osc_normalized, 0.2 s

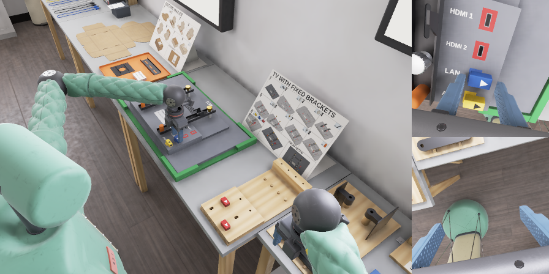R 519 -293 290, 0 0 -100, 0 -100 0, 110. L 588 427 84, 0 0 -100, 1 -100 0, 44. Camera 161 -462 1019, 39 61 -69, 84 -54 0

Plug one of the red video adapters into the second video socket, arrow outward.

[-0.002, 0.002, 0.002, 0.000, 0.000, 0.000, -1.00, 0.004, -0.194, 0.082, 0.000, 0.000, 0.000, 0.20]
